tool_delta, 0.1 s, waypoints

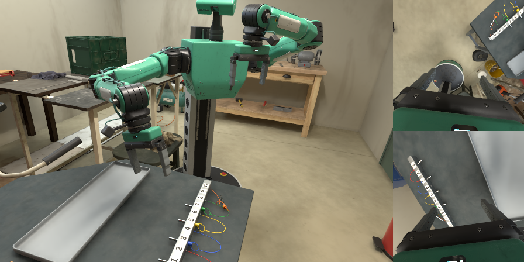R -110 387 596, 25 95 -19, -79 31 52, 110. L 189 177 863, 0 100 0, -94 0 -33, 110. Camera 501, 2 40 92, 100 -5 0

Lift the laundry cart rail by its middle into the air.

R490413518496510486500 L500500500500500500500
